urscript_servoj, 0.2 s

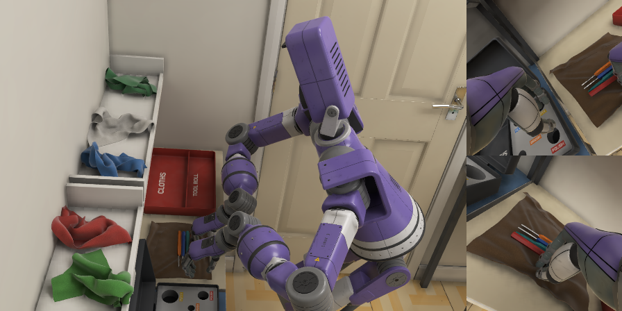R joints 84 21 -94 113 13 -90 94, 434 26 16, 4 0 -100, 100 1 4, 0, tips 14 36 125, 21 50 126, 4 48 126, -13 54 122. L joints 92 69 -84 136 33 -68 72, 435 198 113, 0 0 -100, -100 7 0, 30, tips 16 -24 125, 21 -69 125, 4 -69 125, -13 -70 122. Torso joints 376. Base. Camera 472 1266 1305, -7 -80 -59, -100 1 9
servoj([1.4584, 0.3704, -1.6408, 1.9641, 0.2184, -1.5727, 1.6349]) # right
rq_move(255) # right
set_thumb([0.014, 0.036, 0.125]) # right
set_index([0.021, 0.050, 0.126]) # right
set_middle([0.004, 0.048, 0.126]) # right
set_ring([-0.013, 0.054, 0.122]) # right
servoj([1.6009, 1.2034, -1.4660, 2.3687, 0.5714, -1.1952, 1.2641]) # left
rq_move(176) # left
set_thumb([0.016, -0.024, 0.125]) # left
set_index([0.021, -0.069, 0.125]) # left
set_middle([0.004, -0.069, 0.125]) # left
set_ring([-0.013, -0.070, 0.122]) # left
set_torso([0.376])
set_base([0.000, 0.000, 0.0000])

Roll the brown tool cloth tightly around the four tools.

servoj([1.4573, 0.3691, -1.6409, 1.9485, 0.2179, -1.5609, 1.6308]) # right
set_thumb([0.015, 0.045, 0.123]) # right
set_index([0.021, 0.046, 0.125]) # right
set_middle([0.004, 0.045, 0.125]) # right
set_ring([-0.013, 0.048, 0.122]) # right
servoj([1.6012, 1.2023, -1.4659, 2.3668, 0.5726, -1.1946, 1.2631]) # left
set_thumb([0.015, -0.024, 0.125]) # left
set_index([0.022, -0.069, 0.125]) # left
set_base([0.000, 0.000, 0.0001])
